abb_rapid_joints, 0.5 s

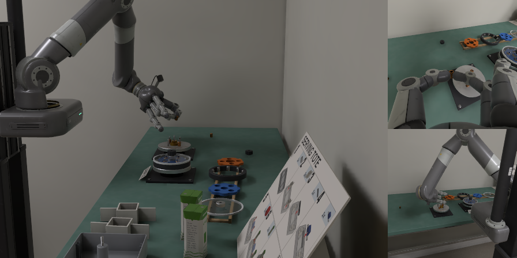R joints -33 44 36 119 120 -99 94, 482 309 132, 78 -37 -50, -42 -91 1, 4, tips 0 -16 158, 30 105 172, 0 11 160, -30 99 175. Torso joints 794. Base. Camera 641 -1629 519, -5 97 -22, 100 5 0
MoveAbsJ [-32.7,43.7,35.8,119.0,119.5,-99.2,94.5], vmax, fine, tool0;
g_MoveTo 3.7;
Set_thumb [0.0,-16.5,158.0];
Set_index [30.3,105.0,172.2];
Set_middle [0.0,10.5,159.8];
Set_ring [-30.3,99.1,175.0];
Set_torso [794.4];
Set_base [0.0,0.0,0.0];

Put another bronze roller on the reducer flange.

MoveAbsJ [-49.3,53.4,21.0,109.2,140.9,-116.5,113.4], vmax, fine, tool0;
g_MoveTo 0.0;
Set_thumb [0.0,-12.5,155.8];
Set_index [30.3,108.9,169.5];
Set_middle [0.0,4.6,156.7];
Set_ring [-30.3,99.0,175.1];
Set_base [-0.2,0.0,0.0];
